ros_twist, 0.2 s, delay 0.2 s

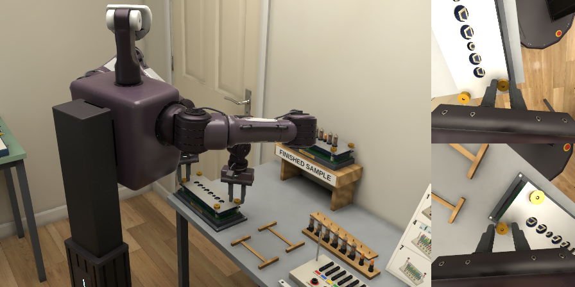R 394 -140 887, 0 0 -100, -42 91 0, 31. L 381 109 885, 0 0 -100, -85 52 0, 22. Base. Camera -716 -944 1741, 70 57 -42, 63 -77 1

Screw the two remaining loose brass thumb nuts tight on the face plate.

right_twist: {linear: {x: 0.000, y: 0.000, z: 0.000}, angular: {x: 0.01, y: 0.01, z: 2.05}}
right_gripper: {position: 0.031}
left_twist: {linear: {x: 0.000, y: 0.000, z: 0.000}, angular: {x: 0.00, y: 0.00, z: 0.00}}
left_gripper: {position: 0.011}
cmd_vel: {linear: {x: 0.000, y: 0.000}, angular: {z: 0.00}}
